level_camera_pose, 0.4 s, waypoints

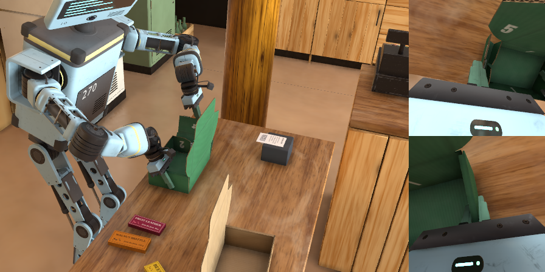R -84 1122 1444, 46 87 -16, -33 0 -94, 9. L 13 1003 1736, 29 95 -9, -32 1 -95, 0. Base. Camera 1148, 2 53 85, 100 -4 0
R479780611546587484467500406009 L503751684529595491468501405000 B500500500

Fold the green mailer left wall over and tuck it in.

R479783611547587484466500406004 L499751671545587483467498405038
